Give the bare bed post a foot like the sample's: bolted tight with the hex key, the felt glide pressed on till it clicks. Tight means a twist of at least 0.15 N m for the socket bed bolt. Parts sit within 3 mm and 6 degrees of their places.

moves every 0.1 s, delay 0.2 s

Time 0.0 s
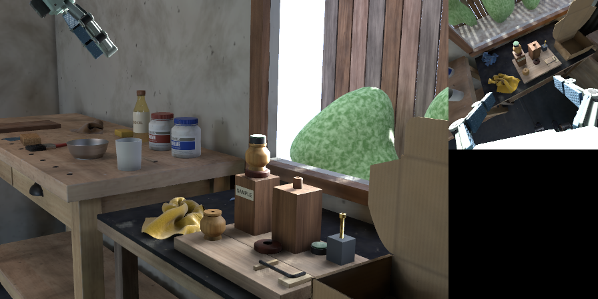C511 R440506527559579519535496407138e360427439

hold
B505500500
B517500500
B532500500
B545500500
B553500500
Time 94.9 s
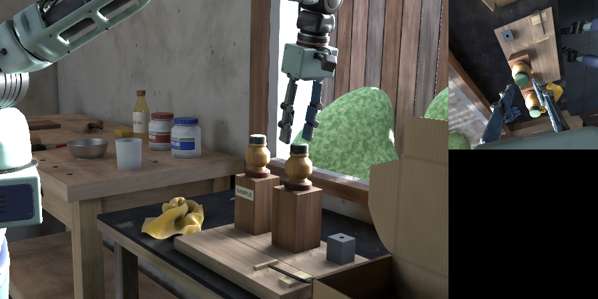C511 R539545531490598517415501447049e478468465

hold
hold
R500501500
R500503500
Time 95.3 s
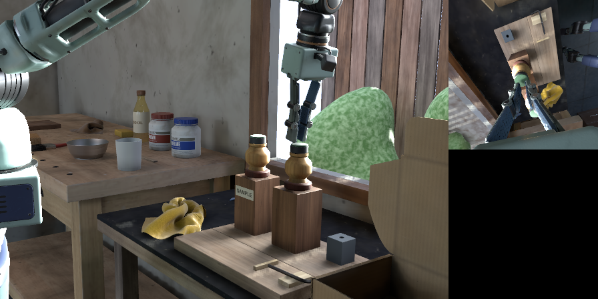C511 R539545531490598517415501447013e478468465

R500505500
R501506500
R501507499
R501509499
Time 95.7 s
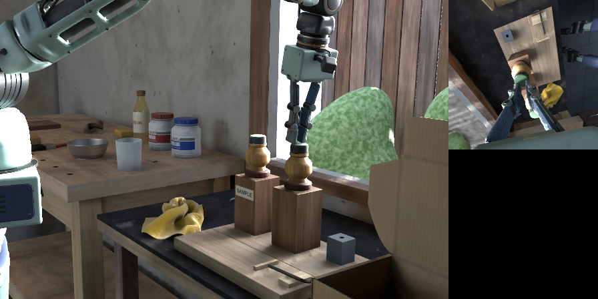C511 R539546531490598517415501447013e478468465

R501512499
R501514499
R501516499
R501519499
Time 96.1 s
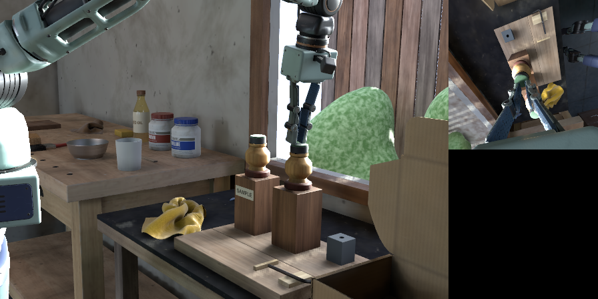C511 R539546531491598518415502447013e478468465

R501521499
R502523499
R502525498
R503503501500500501500
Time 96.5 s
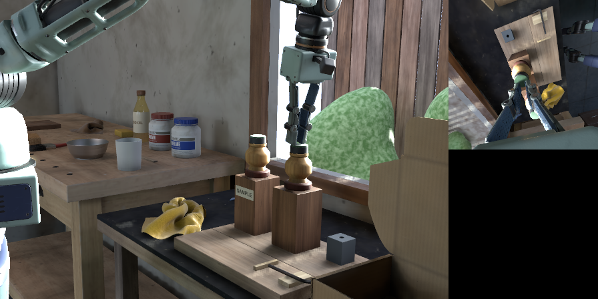C511 R539546531491598518415502447014e478468465

R502503501
hold
hold
hold
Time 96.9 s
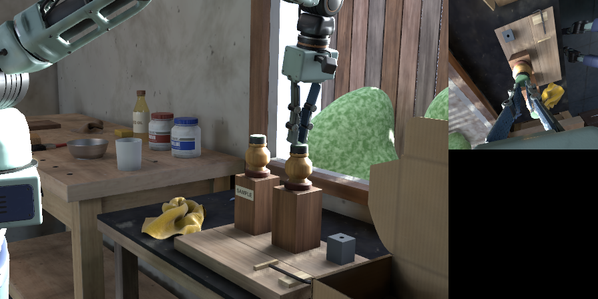C511 R540546532491598517415501447014e478468465

hold
R499502498
R498501498499500501536
hold
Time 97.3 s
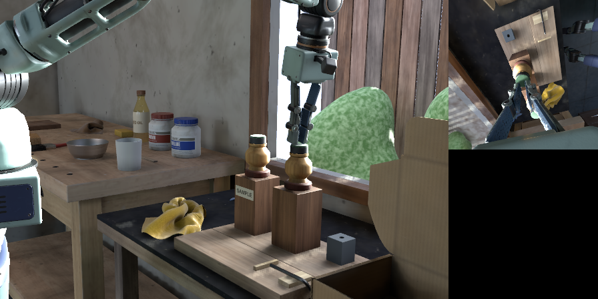C511 R539546532491598518415502447013e478468465

hold
R500501500
hold
hold
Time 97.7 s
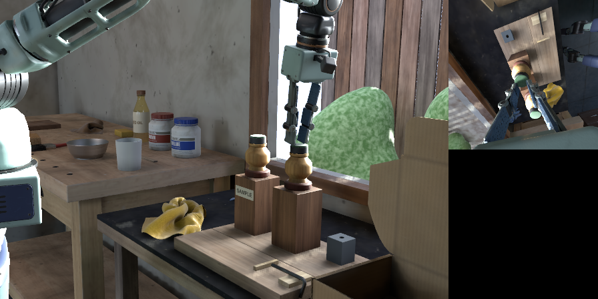C511 R539546531490598517415501447032e478468465

R500501499
R502504497
R504508494
R505509493
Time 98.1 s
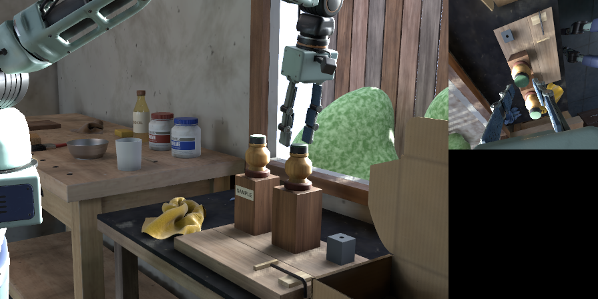C511 R539546531490598517415501447049e478468465

R503508494500500500475
R501504497
hold
R500500500
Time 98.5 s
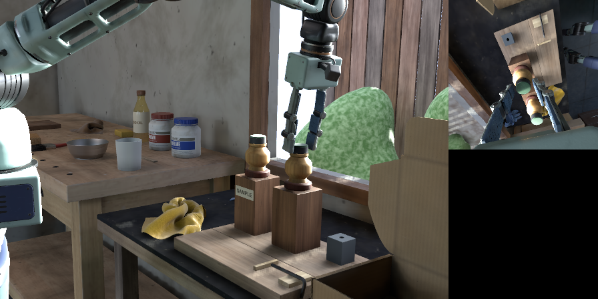C511 R541550529490598517415501447049e479470464

hold
hold
hold
hold
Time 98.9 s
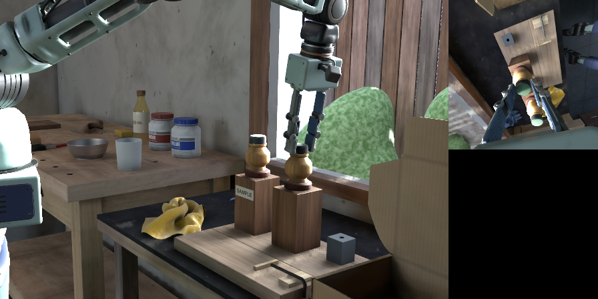C511 R541550528490598517415501447037e479470463

hold
R500499500
R500498500
hold
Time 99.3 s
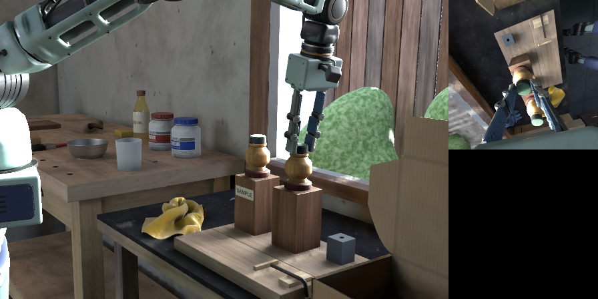C511 R541550528490598517415501447036e479470463

hold
hold
hold
hold
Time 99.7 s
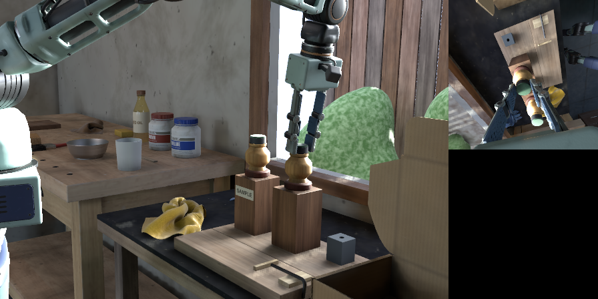C511 R541550528490598517415501447036e479470463

R500500500
hold
hold
hold
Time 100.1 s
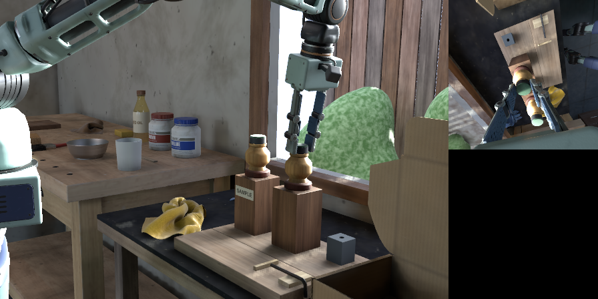C511 R541550528490598517415501447036e479470464

R500500500500500500517
hold
hold
hold
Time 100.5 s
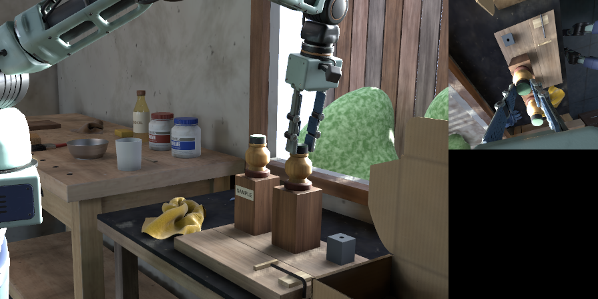C511 R541550528490598517415501447038e479470464

R500496499
R500487498
R502483492499499501486
R505489478496499504500
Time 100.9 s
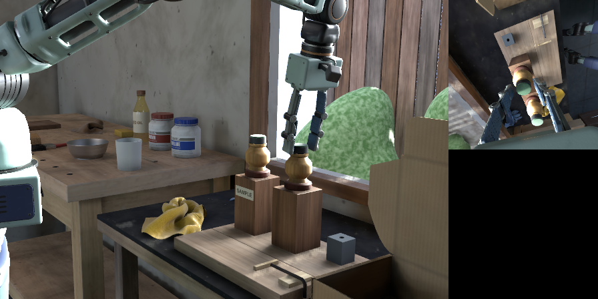C511 R541549528490598517415501447053e479470464

R506503467494498506473
R505521464493498506500
R502533464492498506483
R498540467492497507500
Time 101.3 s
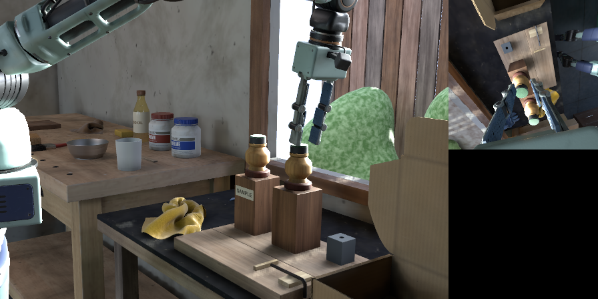C511 R542545520485598512416494446033e480471464

R496543470492497507492
R493544474491497507500
R492545476491497506500
R489545478492498506500
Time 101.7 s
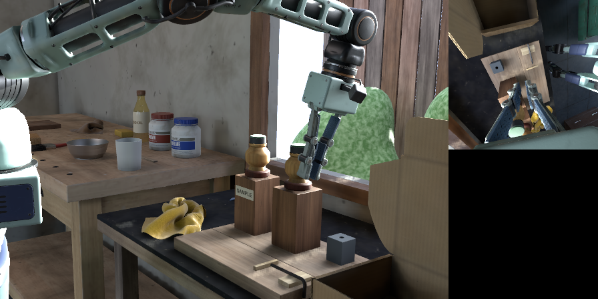C511 R542562505475597500420479444012e484480463

R487544480493498506500
R487541485494498505500
R488535489495498504500
R489527491496499503500
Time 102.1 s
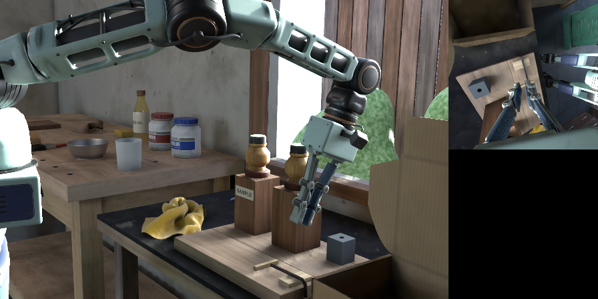C511 R537581495466593488424465445013e488490465

R493518494498499502500
R495512497499499501500
R497508499499500500500
R498505499499500500500
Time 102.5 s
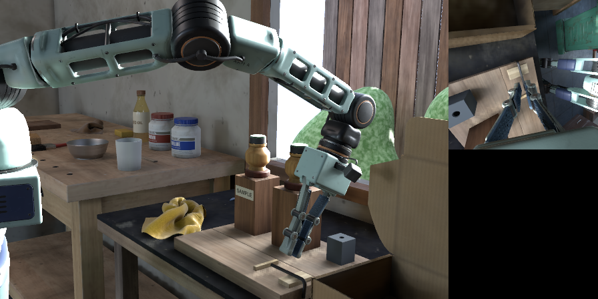C511 R533594491461590482428458445013e489497465

R498503500
R499502500
hold
hold
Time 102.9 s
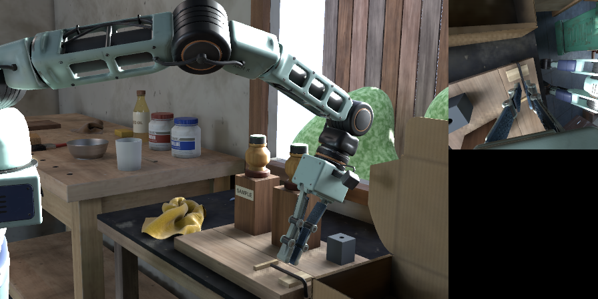C511 R532596491461590481428457446013e490498466

hold
hold
hold
hold
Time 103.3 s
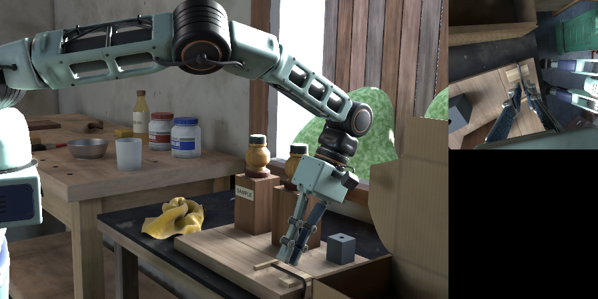C511 R532597491461590481428457446013e490498466

hold
hold
hold
hold
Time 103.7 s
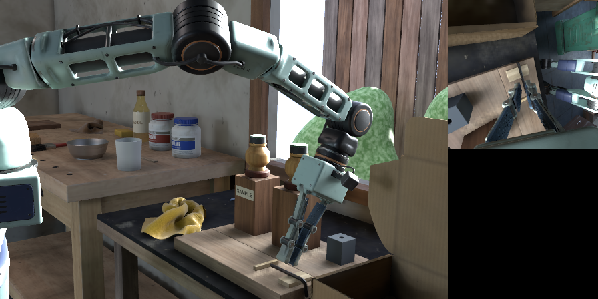C511 R532597491461590481428457446013e490498466

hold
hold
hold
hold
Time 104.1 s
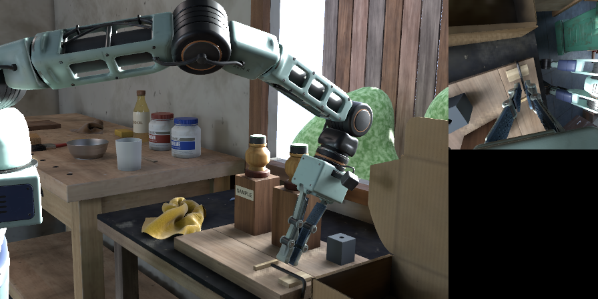C511 R532597491461590481428457446013e490498466

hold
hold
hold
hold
